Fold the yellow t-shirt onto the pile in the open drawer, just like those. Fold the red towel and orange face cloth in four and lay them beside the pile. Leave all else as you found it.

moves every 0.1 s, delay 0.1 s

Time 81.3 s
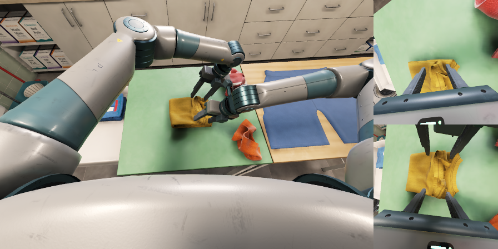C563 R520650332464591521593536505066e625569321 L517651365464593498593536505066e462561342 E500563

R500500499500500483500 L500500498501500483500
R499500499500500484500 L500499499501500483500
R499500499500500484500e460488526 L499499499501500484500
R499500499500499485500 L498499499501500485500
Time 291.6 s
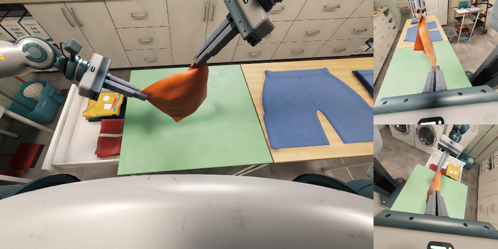C563 R508571334437578496476485596003e633520314 L465598327578563499501497400003e343542280 E500563

R487517492490510510500 L473493496501498516500
R488517492491510510500 L475492496500499516500
R488517492491509509500 L477492496500499515500
R488516492491508509500 L478492496500499514500
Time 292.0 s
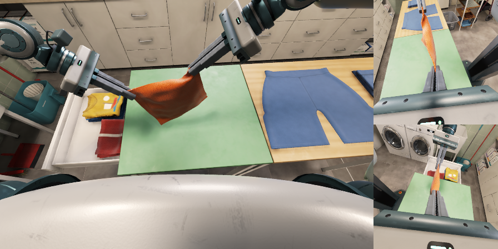C563 R504577331428570496488494599003e635526314 L456596326565576501503498400003e342536277 E500563

R488516493493506508500 L480493496500499514500
R488515493495504508500 L481493496500499513500
R488513493498502507500 L483493496500499512500
R489513493499501507500e498514504 L485493497500499511500
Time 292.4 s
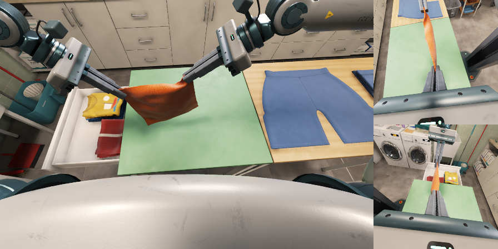C563 R500583329422562495494500600003e635532315 L449594325553585502505499400003e343533277 E500563

R490511494500500506500 L486494497500499510500e504488504
R491510495500500506500 L488494498500499509500
R492509495500500505500 L489495497500499508500
R493508495500500505500 L491495498500499507500
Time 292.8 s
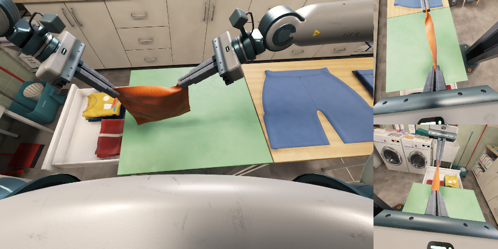C563 R496586328418557495494500600003e634535316 L445592324544590502506500400003e344529277 E500563

R495505496 L494497498
L497498499500500503500
hold
hold
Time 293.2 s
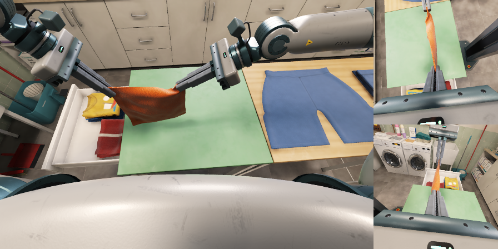C563 R495588327416555495494500600003e634537317 L443592324540592502506500400003e344528278 E500563

hold
hold
hold
hold
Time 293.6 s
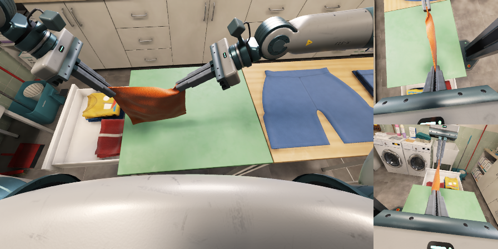C563 R495588327416555495494500600003e634537317 L443592324540592502506500400003e344528278 E500563

hold
hold
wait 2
R500504499 L501504498
R500509499 L501508498
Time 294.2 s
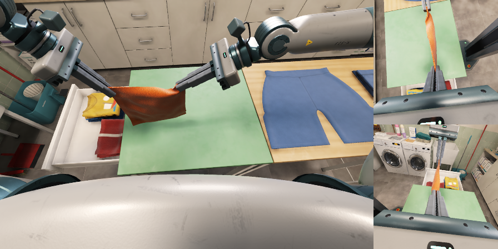C563 R495588327416555495494500600003e634538317 L443592324540592502506500400003e344528278 E500563

R500514499 L501513498
R501516498499500500500 L501516499500499499500
R501518498 L501518499
R501519499 L500519499
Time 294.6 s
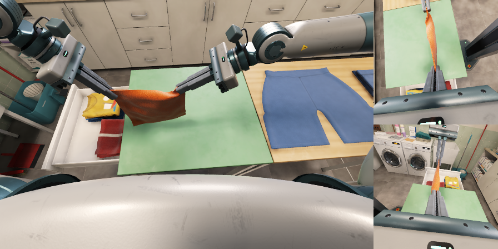C563 R495592327416555495494500600003e634541318 L443596324540592502506500400003e344530278 E500563

R500520499 L500519499501499500500
R501520500 L500519500
R500519505 L500519505e502502506
R500518511 L500518510e504502510
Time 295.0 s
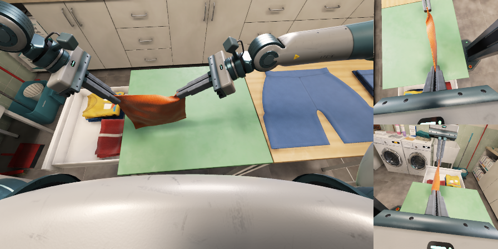C563 R495599327416555494494501600003e633545318 L443603324541591503507500400003e344532279 E500563

R499517519 L499518518e507501515
R499517524 L499517524
R499517528 L498517529
R499518529 L499517530
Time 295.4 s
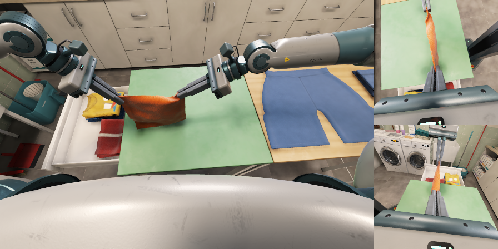C563 R494605334417555494493501600003e631551320 L443609330541591503507500400003e346533284 E500563

R499517529 L499517530
R499517528 L498517529
R499516528 L498516529
R498516528 L498515528e511503520
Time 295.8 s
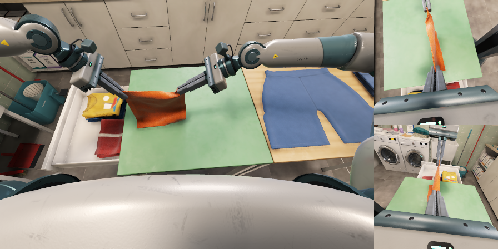C563 R494611344416555494493501600003e629558321 L442615340541591503507500400003e349535290 E500563

R498515528 L499515528e511503520
R499516528 L499516527e512502520
R499516526 L499516526
R499517525 L499517525
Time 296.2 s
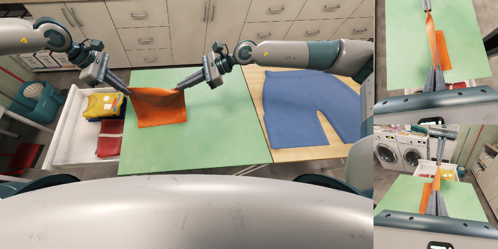C563 R493617353417555494493501600003e625564323 L442621350541591503507500400003e352536296 E500563

R499516524 L498516524
R499516522 L499516522
R499516521 L499516520
R499515519 L499515519
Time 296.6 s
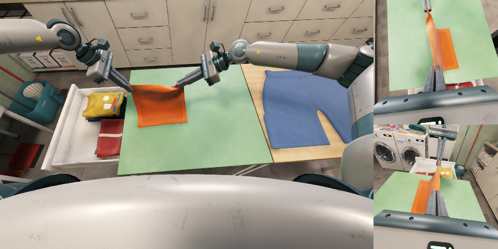C563 R492622361416555494493501600003e621569324 L441626358541591503507500400003e355538301 E500563

R499515517 L499514518
R499513516 L499513517
R500512514 L499512515
R500512513 L500511512
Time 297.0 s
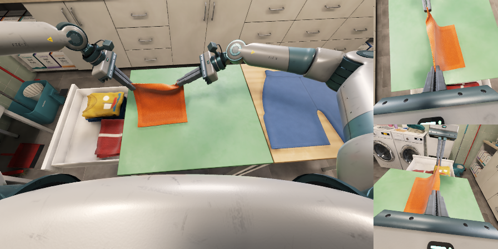C563 R492627367416555494493501600003e618573325 L441631364541591503507500400003e358541304 E500563

R500510511 L500509510
R500508509 L500508509
R500505505 L500505506
hold
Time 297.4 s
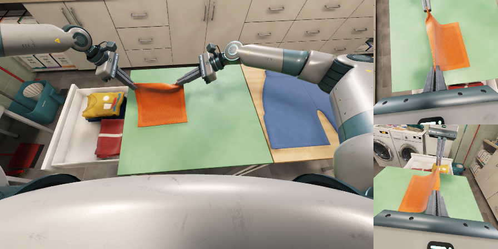C563 R492631371416555494493501600003e615576326 L440635368541591503507500400003e360543307 E500563

R501500500
hold
hold
hold
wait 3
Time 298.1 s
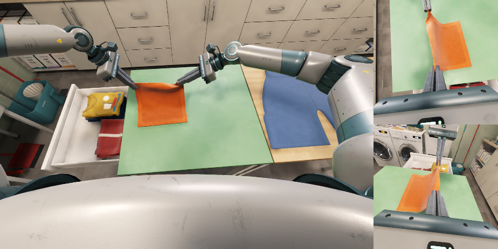C563 R492631372416555494494501600003e615576326 L440635368541591503507500400003e360543307 E500563

R500498499
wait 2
R501500498502498500500 L501499497501500500500
R502500496504497500500 L501500496503500500500
R502501494506496500500 L501500494504500500500
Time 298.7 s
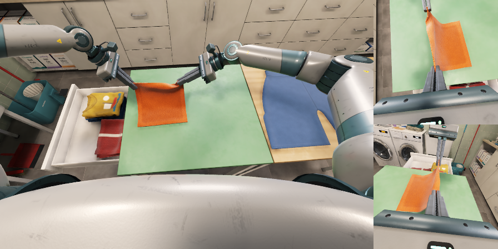C563 R492631372417555494492499600003e615576326 L440635368541591504507501400003e359543306 E500563

R502501492507495500500 L501501493505500500500e496497495
R502502491508494500500 L501501492505500501500
R503502491509493501500 L501501492506500501500
R503503490511492501500 L502502491506500501500
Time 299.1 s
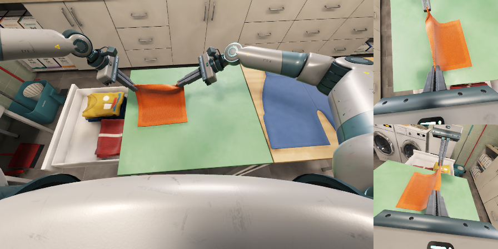C563 R492632369417555494486490599003e616577325 L441636366540591509507507400003e358542304 E500563

R503503489512492501500 L502502490507499500500
R503503488512491500500 L502503489507499501500
R503503488513491500500 L502502488508499501500
R503504487514490500500 L502503488508500501500
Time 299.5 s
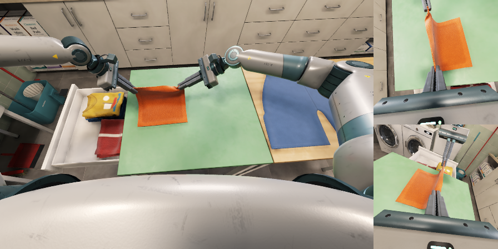C563 R493634366417556493477477594003e618579323 L441638363539591517508515401003e355542301 E500563

R503505486514489501500 L502503488509500500500
R503505486515489501500 L501504487509500501500
R503505485515489501500 L502504487510500501500
R504506485516488500500 L502505487510500501500
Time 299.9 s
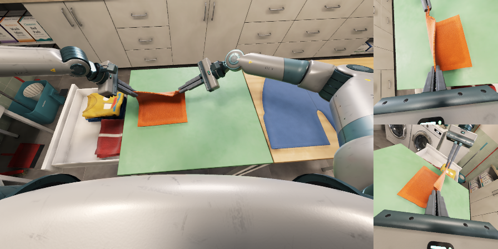C563 R494636362418556492466462586003e620581321 L441639359538589526507525403003e352544297 E500563

R504506485516488500500 L502505486510500501500
R504507485516488500500 L502505486510500501500e493512488
R503507484517488501500e502505496 L502505486511500500500e493513488
R504507484517488501500e504507493 L503506486511499500500e492515489
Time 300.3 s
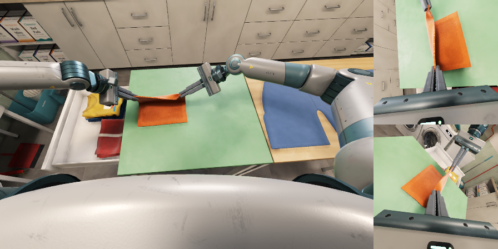C563 R495638357419558492455447572003e621583320 L442641355537586536507536407003e349548292 E500563

R504507484517487501500e504507493 L503506486511499500500e493518488
R504508485516488501500 L502506486510500501500e493520486
R504509485516488501500 L502506486510500501500e495521487
R503509485516488501500 L502507487510500501500
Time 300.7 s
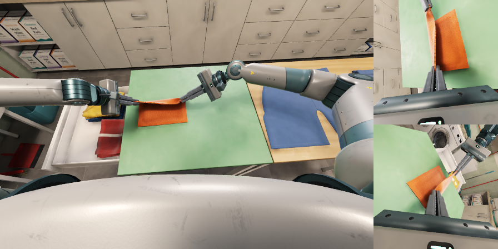C563 R496641352419558491447435554003e623585317 L442644351537581546507547412003e347554288 E500563

R503509485516488501500 L503506487511499501500
R503509485516489500500 L503507487510500501500e497528485
R503509486515490500500 L503506487510500500500e496533479
R503507489512491500500 L505506489508500500500e496538476
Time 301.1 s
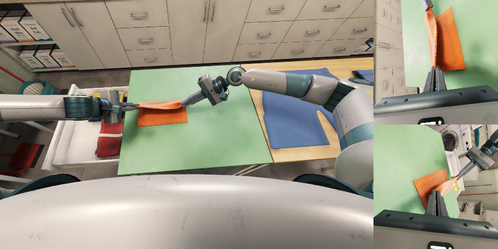C563 R497644348420560492441426534003e625587315 L443646347536576555507556418003e345563282 E500563

R502505491509493500500 L506504492506500499500e498540475
R502504493507495500500 L505503494505500500500e500541474
R502505494506496500500 L500503495504500500500e499537470
R502505494506496501500 L498503495504500501500e500537468
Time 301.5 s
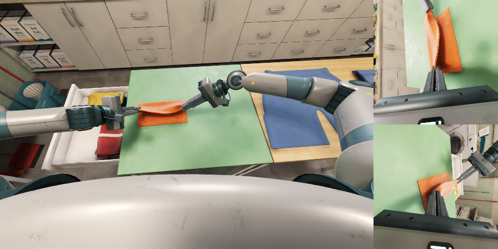C563 R497646346421561492439424522003e625588314 L445648345536572559507561421003e345575274 E500563

R502504493506495501500 L500502495505500500500e503537468
R502504493506495501500 L502503495505500500500e507541468
R502504494506495500500 L500503494505499500500e509542464
R501505494506495500500 L499504494504499501500e511545461
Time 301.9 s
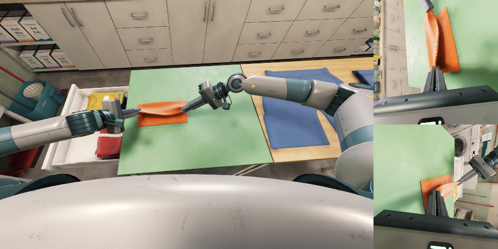C563 R498648344421560491439422514003e626589313 L445649343536570562507564424003e346588263 E500563

R501507493507495500500 L499505493505499501500e516549456
R501508492508494500500 L499507493505499501500e520552452
R502510491509494500500 L499508493506499501500e524551449
R502511492509494500500 L498510493506499501500e527547450
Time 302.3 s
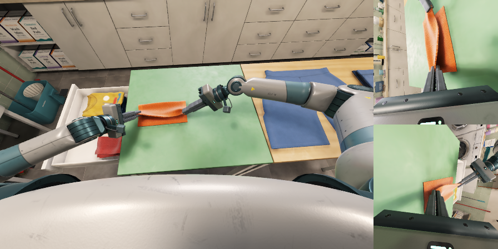C563 R498651342421561492438421503003e626590312 L444651341535567565506568427003e351603248 E500563

R502515492508495500500 L499512494505499501500e529543453
R502515494506496500500 L499513494504499501500e528536460
R502511496504497500500 L499509496503499500500e520524474
R501505498 Le511513487
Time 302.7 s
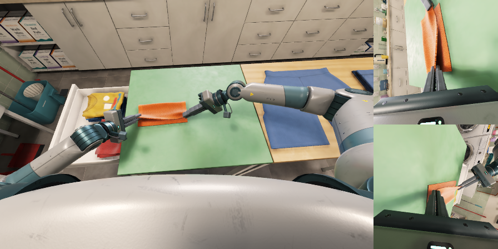C563 R499656340422562492438421494003e626593311 L443655340534564569506571430003e360615234 E500563

hold
hold
R500499499
L501499499
L501499498
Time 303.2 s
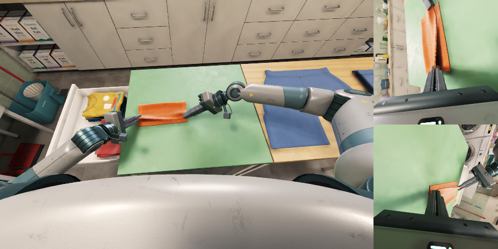C563 R499656340422562492438421493003e626593311 L443655340534563569507572431003e360616233 E500563

R501500498 L501500496
R502500498500500501500 L501500494e504503495
R502501498 L501501493e506505491
R502501498 L501501492500500501500e508507490
R502501498 L501501493e507506491
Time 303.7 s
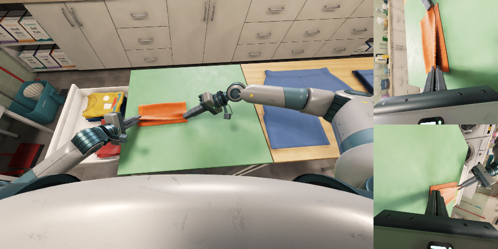C563 R499656340421561492439421494003e627593310 L444656338534563569507572431003e362617230 E500563

R502500498 L501500495
hold
hold
hold
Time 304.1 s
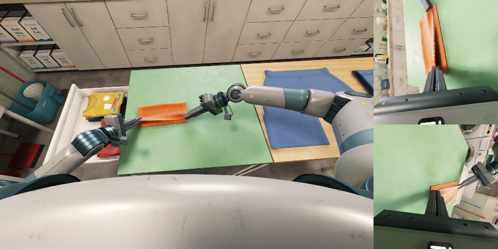C563 R499657339421561492439421494003e627594310 L444656337534564569506572431003e363619229 E500563

hold
R499497499500501500519 L500497501500499500519e502504499
R497495499500501499500 L500495502500499499500e505506499
R496494499 L500497502e507508498
R497496499 L500497503e508508499
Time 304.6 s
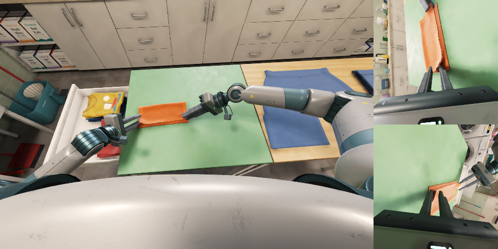C563 R499656340421561493439421494021e626593311 L444655337534564569507572431022e364620228 E500563

L500497503e506506500
L500497501e503504499
R501499498 L498498498e503502496
R503499499 L497498495e503502492
